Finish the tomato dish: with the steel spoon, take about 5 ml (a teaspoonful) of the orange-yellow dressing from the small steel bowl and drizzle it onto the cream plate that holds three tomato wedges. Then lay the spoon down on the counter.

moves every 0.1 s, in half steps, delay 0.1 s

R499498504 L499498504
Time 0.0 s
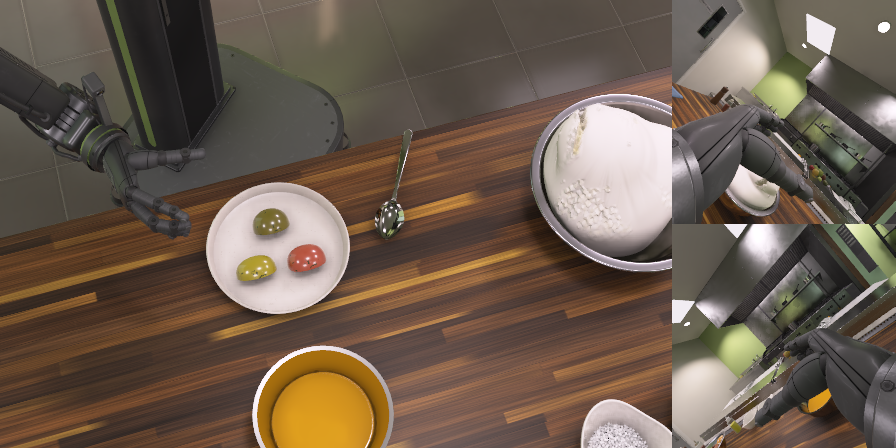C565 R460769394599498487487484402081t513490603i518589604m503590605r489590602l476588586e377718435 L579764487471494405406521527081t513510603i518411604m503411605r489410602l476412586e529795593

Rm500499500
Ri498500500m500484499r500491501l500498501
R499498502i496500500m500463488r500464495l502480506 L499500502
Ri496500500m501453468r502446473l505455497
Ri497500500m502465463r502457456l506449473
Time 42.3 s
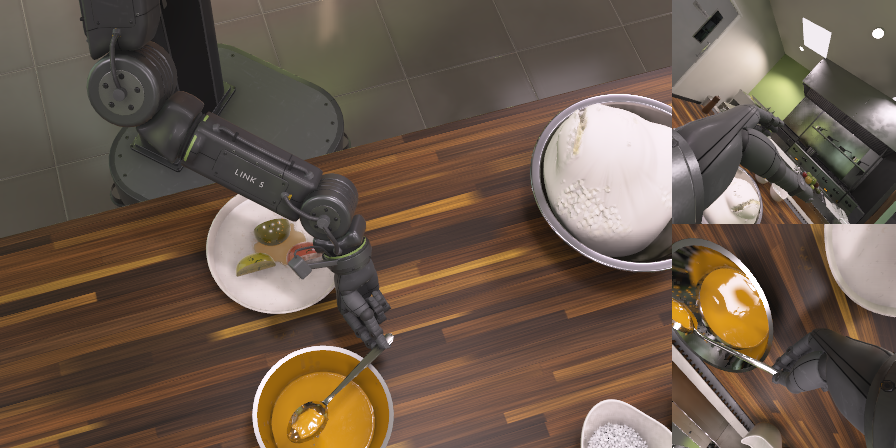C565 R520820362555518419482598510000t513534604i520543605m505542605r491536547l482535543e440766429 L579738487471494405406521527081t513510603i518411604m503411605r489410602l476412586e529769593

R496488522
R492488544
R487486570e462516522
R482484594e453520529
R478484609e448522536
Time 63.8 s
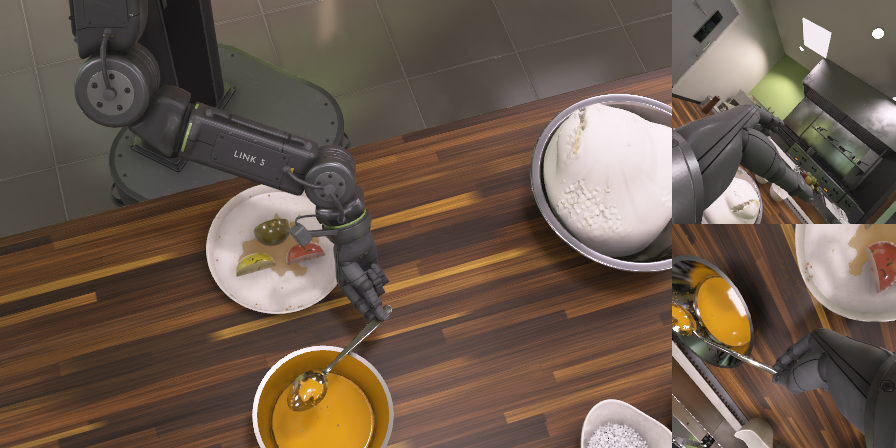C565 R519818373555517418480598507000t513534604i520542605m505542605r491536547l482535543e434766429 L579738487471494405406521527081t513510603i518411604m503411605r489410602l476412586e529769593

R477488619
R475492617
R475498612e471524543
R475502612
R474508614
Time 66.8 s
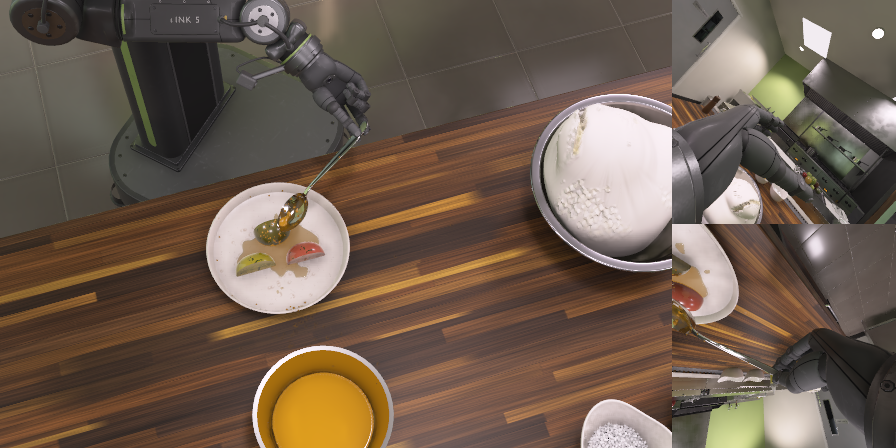C565 R512803433550497413551582526000t513534604i520542605m505542605r491536547l482535543e407777469 L579738487471494405406521527081t513510603i518411604m503411605r489410602l476412586e530769593

hold
hold
R498500499
hold
hold
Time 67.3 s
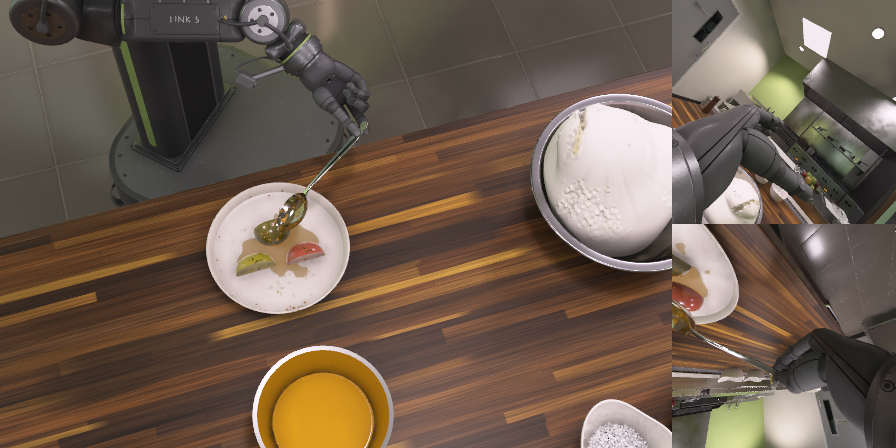C565 R512803433550497413551582526000t513534604i520542605m505542605r491536547l482535543e407777469 L579738487471494405406521527081t513510603i518411604m503411605r489410602l476412586e530769593

hold
hold
hold
hold
hold
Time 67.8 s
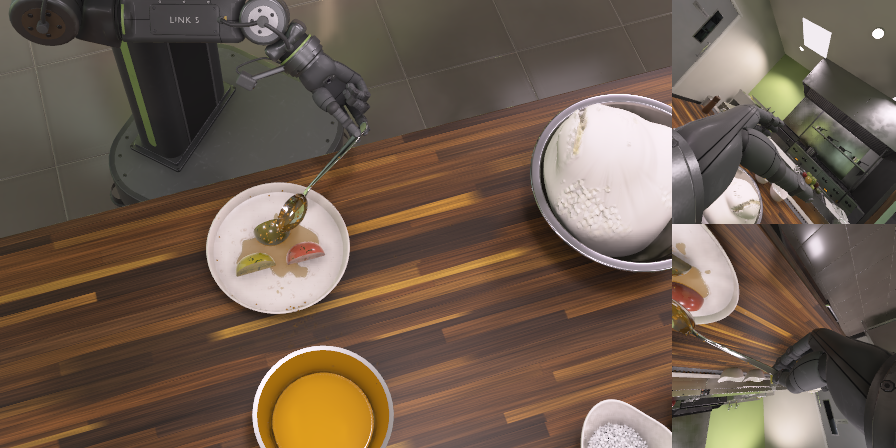C565 R512803433550497413551582526000t513534604i520542605m505542605r491536547l482535543e407777469 L579738487471494405406521527081t513510603i518411604m503411605r489410602l476412586e530769593

hold
hold
hold
hold
hold
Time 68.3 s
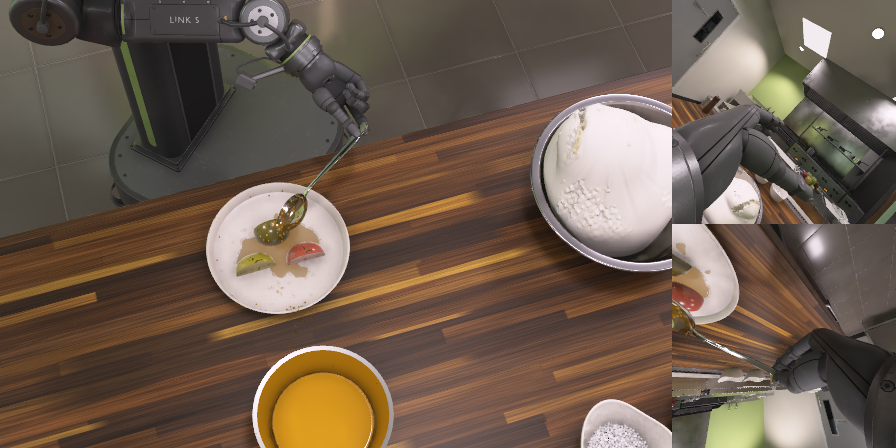C565 R512803433550497413551582526000t513534604i520542605m505542605r491536547l482535543e407777469 L579738487471494405406521527081t513510603i518411604m503411605r489410602l476412586e530769593

hold
hold
hold
hold
hold
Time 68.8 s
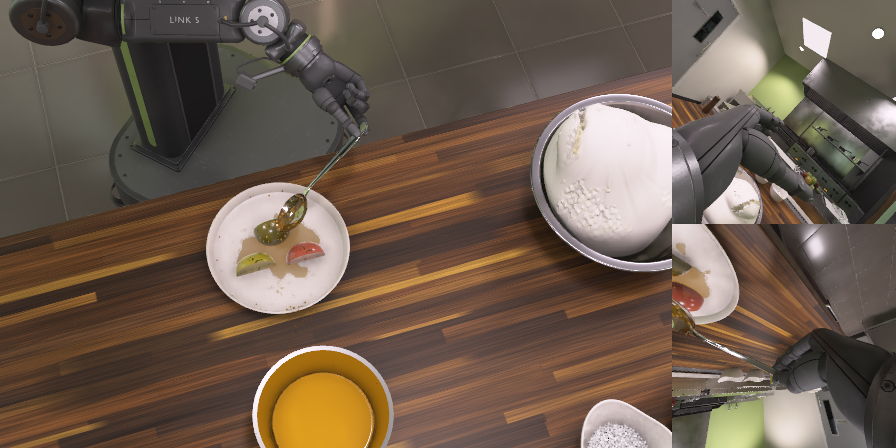C565 R512803433550497413551582526000t513534604i520542605m505542605r491536547l482535543e407777469 L579738487471494405406521527081t513510603i518411604m503411605r489410602l476412586e530769593

hold
hold
hold
hold
hold
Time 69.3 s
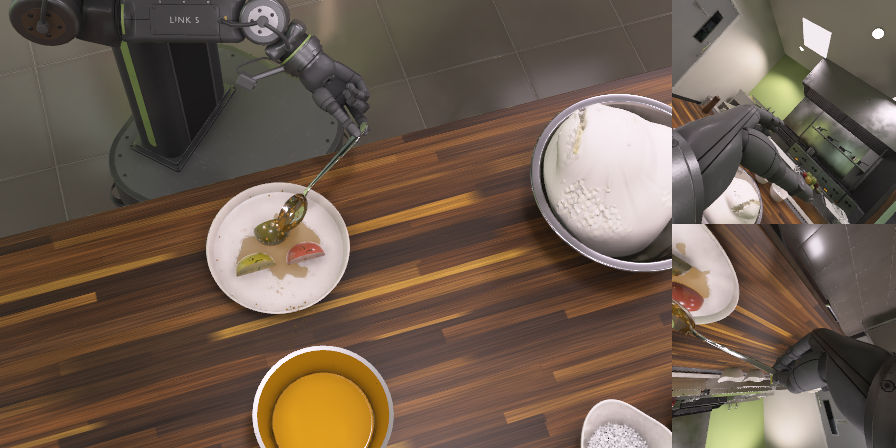C565 R512803433550497413551582526000t513534604i520542605m505542605r491536547l482535543e407777469 L579738487471494405406521527081t513510603i518411604m503411605r489410602l476412586e530769593

hold
hold
hold
hold
hold
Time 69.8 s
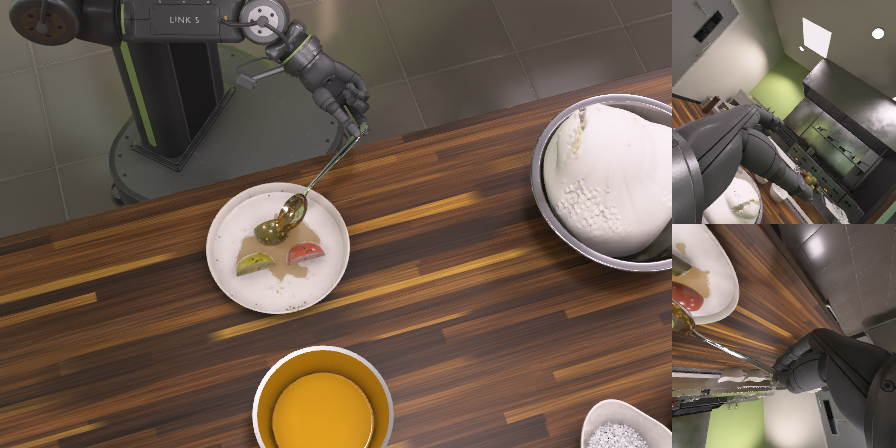C565 R512803433550497413551582526000t513534604i520542605m505542605r491536547l482535543e407777469 L579738487471494405406521527081t513510603i518411604m503411605r489410602l476412586e530769593

hold
hold
hold
hold
R498504499494496511500
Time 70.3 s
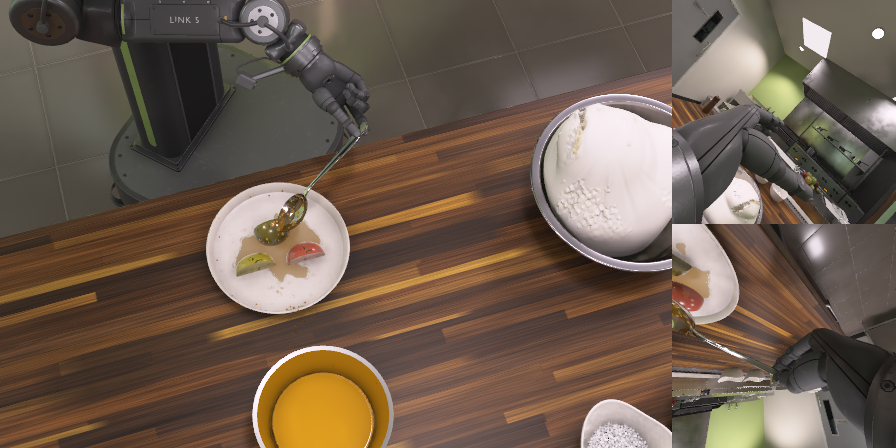C565 R512803433550497413551582526000t513534604i520542605m505542605r491536547l482535543e407777469 L579738487471494405406521527081t513510603i518411604m503411605r489410602l476412586e530769593

R500512500489494524500
R501524498482490542500
R500534496477488555500
R496536492479488561500
R496532492487488557500
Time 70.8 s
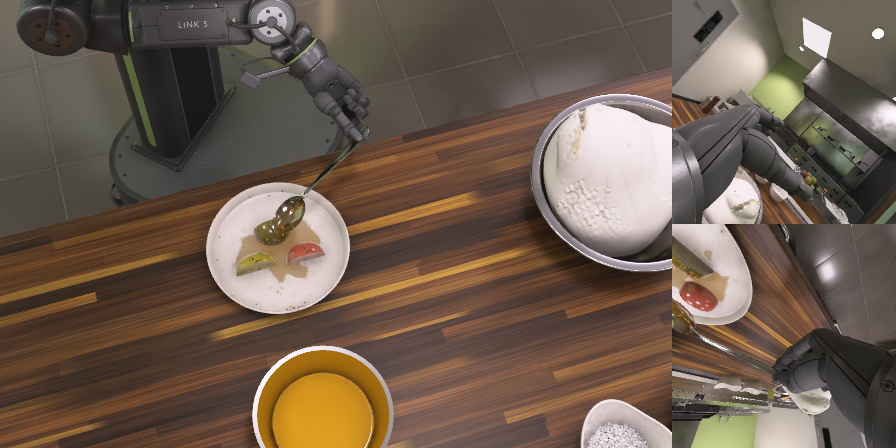C565 R512807433555500416531593520000t513534604i520542605m505542605r491536547l482535543e410777464 L579738487471494404406521527081t513510603i518411604m503411605r489410602l476412586e530769593

R499522497498488546500
R504516506506486536500
R510512512508482529500
R518512520511476528500e527500478
R524514522509470527500
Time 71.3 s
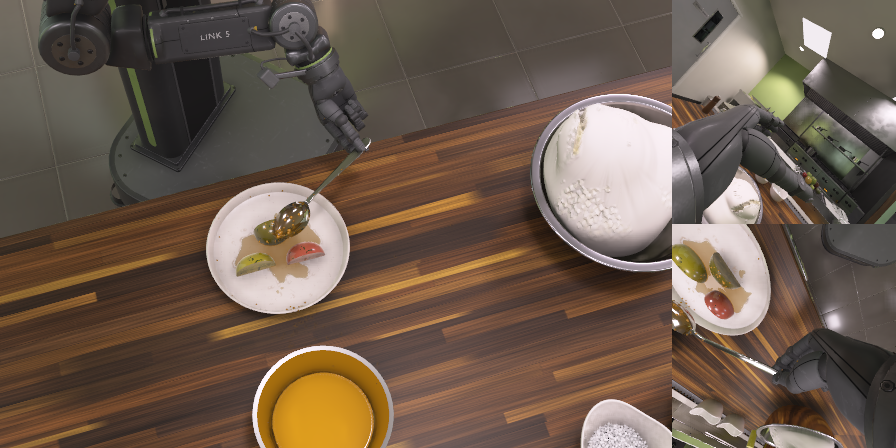C565 R513813433561517423495598518000t513534604i520542605m505542605r491536547l482535543e417778457 L579738487471494405406521527081t513510603i518411604m503411605r489410602l476412586e530769593

R528514523510468525500
R532516523510466525500
R535516522509464527500
R535516520509462527500
R536516518507464526500
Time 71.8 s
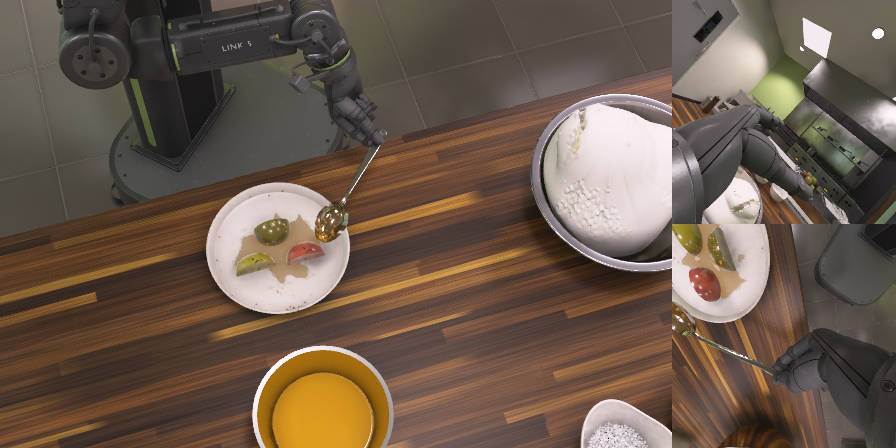C565 R520818439572536441471593521000t513534604i520542605m505542605r491536547l482535543e425778451 L579738487471494404406521527081t513510603i518411604m503411605r489410602l476412586e530769593

R535518515507468526500
R537518514507472528500e567490470
R538520512508478529500e583470439
R536522507508484531500e597448417
R532530501509492533500e609438421
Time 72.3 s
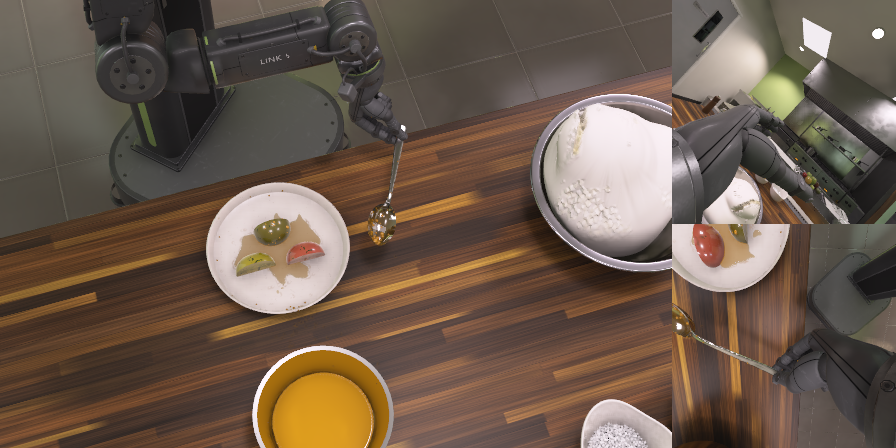C565 R529823443575554462447584516000t513534604i520542605m505542605r491536547l482535543e438775443 L579738487471494404406521527081t513510603i518411604m503411605r489410602l476412586e529769593

R529540498509496538500e610442447
R523544496508498535500e598458477
R518544498508500531500e580472498
R509536499504500518500e554484505
R504526501e531490503
